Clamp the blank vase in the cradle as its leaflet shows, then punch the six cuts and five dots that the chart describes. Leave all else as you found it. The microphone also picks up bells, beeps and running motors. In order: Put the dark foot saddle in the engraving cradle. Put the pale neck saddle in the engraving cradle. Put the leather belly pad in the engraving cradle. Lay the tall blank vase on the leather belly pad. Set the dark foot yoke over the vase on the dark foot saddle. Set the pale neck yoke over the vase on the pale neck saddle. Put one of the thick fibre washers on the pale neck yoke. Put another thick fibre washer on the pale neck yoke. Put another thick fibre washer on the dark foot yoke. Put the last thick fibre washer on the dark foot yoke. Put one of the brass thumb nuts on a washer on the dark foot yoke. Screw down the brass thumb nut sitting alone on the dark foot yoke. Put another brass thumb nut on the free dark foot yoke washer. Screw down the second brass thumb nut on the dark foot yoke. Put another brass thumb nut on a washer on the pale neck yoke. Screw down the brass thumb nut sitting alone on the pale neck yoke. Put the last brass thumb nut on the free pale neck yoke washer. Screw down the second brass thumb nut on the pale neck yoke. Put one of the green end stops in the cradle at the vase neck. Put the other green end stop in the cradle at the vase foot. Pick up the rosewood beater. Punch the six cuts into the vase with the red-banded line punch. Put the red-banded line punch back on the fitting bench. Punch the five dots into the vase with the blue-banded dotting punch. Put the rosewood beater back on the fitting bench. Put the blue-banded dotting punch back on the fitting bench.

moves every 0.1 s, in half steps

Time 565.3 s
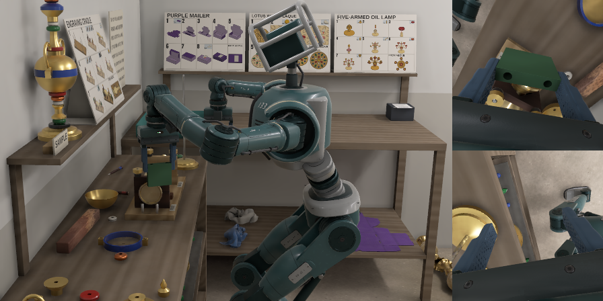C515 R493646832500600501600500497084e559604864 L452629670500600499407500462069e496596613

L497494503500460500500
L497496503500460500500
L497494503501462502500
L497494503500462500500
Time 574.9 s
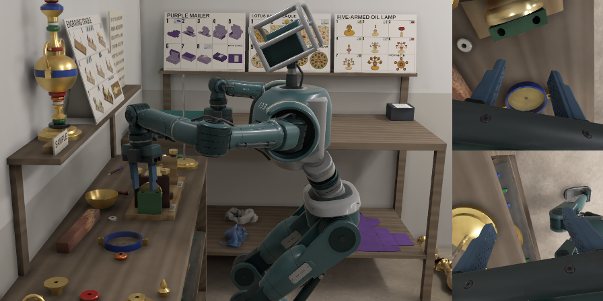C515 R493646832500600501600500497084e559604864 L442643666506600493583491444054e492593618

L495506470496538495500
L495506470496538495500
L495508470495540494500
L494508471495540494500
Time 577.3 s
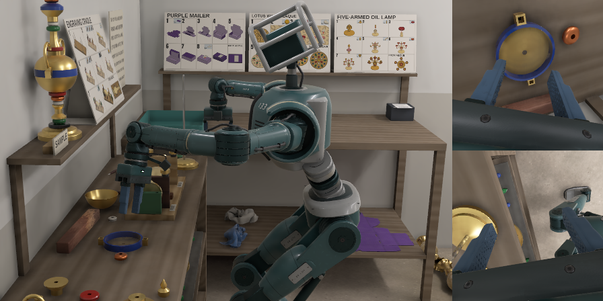C515 R493646832500600501600500497084e559604864 L434649635486595473459470414054e504595608

L492506472495538504500
L491506474495538504500
L492506472495538504500
L492506472493538504500
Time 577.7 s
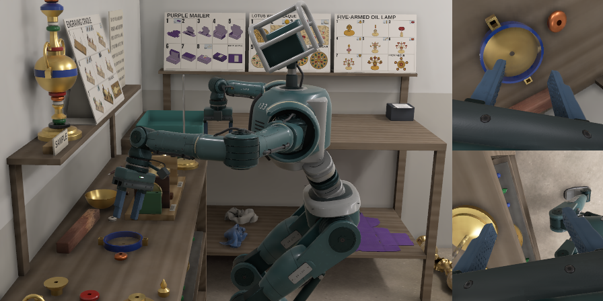C515 R493646832500600501600500497084e559604864 L433651629476594475438465430054e510597604

L492508472494538502500
L491508474495540504500
L491506474495540504500
L492506475495538504500
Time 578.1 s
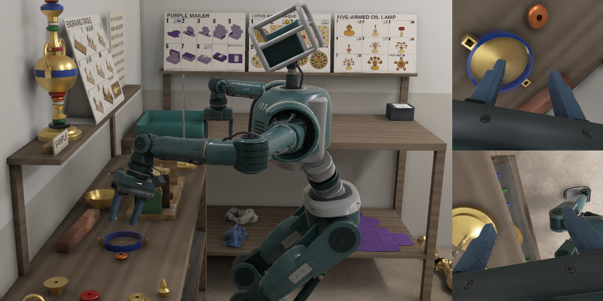C515 R493646832500600501600500497084e559604864 L431652624467592479422461451054e515598601

L492506472494538502500
L492506472494538502500
L492506475495538504500
L495506478495534504500
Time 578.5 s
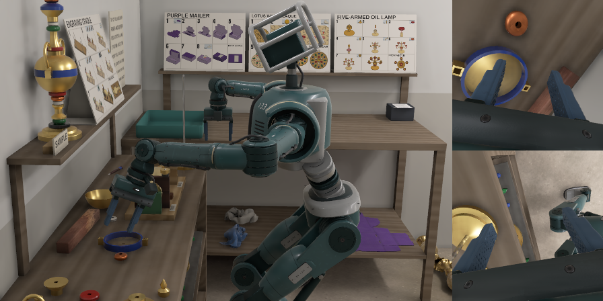C515 R493646832500600501600500497084e559604864 L429653618460591486413458476054e521600599

L496506483497528503500
L495504488497518503500
L496502493498512501500
hold
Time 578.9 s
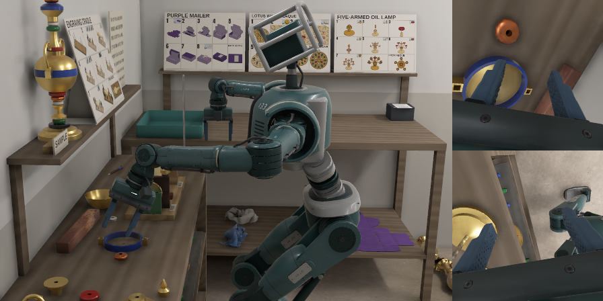C515 R493646832500600501600500497084e559604864 L428654616457590489411456488054e523600598

hold
hold
B500500495
B500500482
L500500500 B500500464
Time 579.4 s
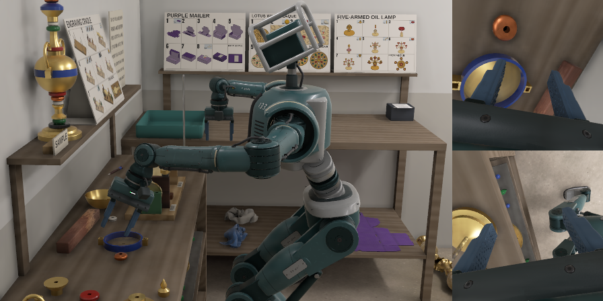C515 R495646833501600501600500495084e562604864 L426654619457590490411456489054e521600599

B500500448
B500500439
B500500439
B500500447
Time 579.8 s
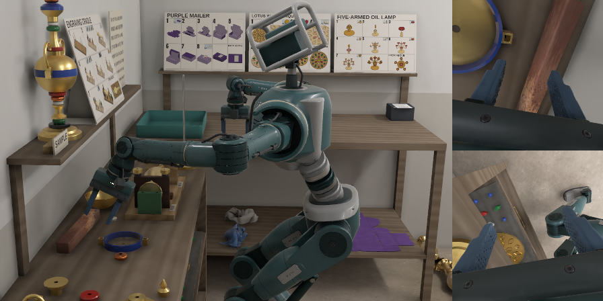C515 R513646842501600501598500479084e583604862 L410654642456590497410456504054e500600607

B499500461
B500500481
hold
hold
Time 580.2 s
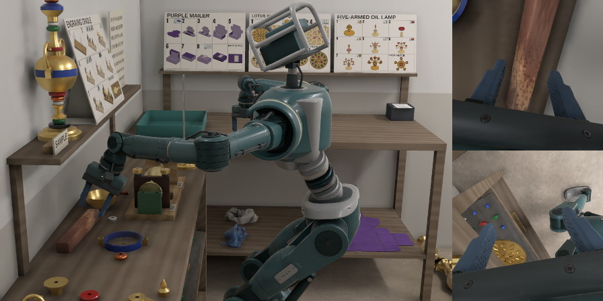C515 R521646846500600501596500472084e593604860 L404654653456590500411456510054e492600612

hold
hold
hold
L490516495499500493500
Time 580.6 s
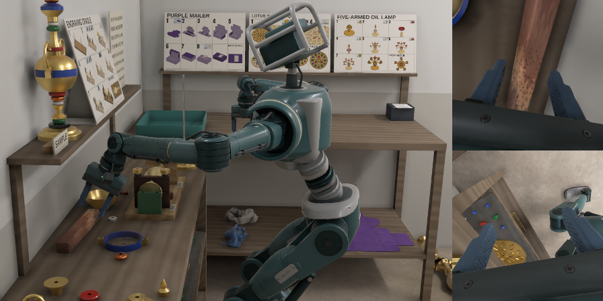C515 R521646845501600501596500472084e593604860 L404654653456590501411456510054e492600612

L481534493501500486500
L472548489499502477500
L470552486498502470500
L477542488498500464500
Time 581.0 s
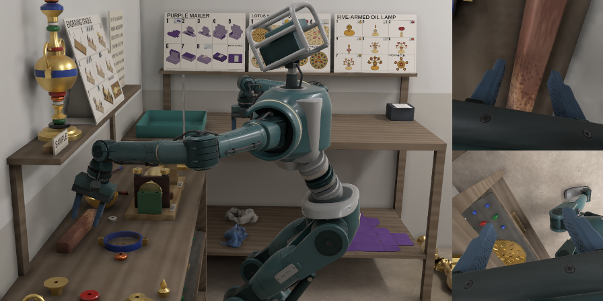C515 R521646845501600501596500472084e593604860 L399663650470595500405470511054e483601618

L487530490500500463500
L495518497498500467500
L499516498499500472500
L500512500499500480500
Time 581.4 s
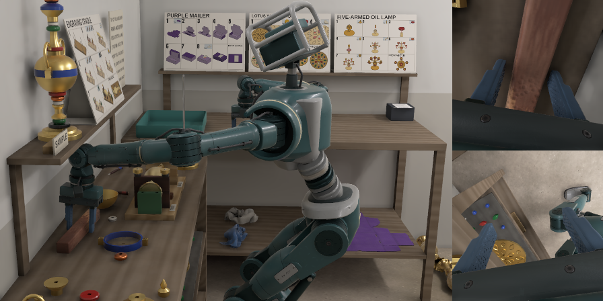C515 R521646845501600501596500472084e593604860 L397668649494600500401494511054e472602629

L500508500500500487500
hold
hold
hold
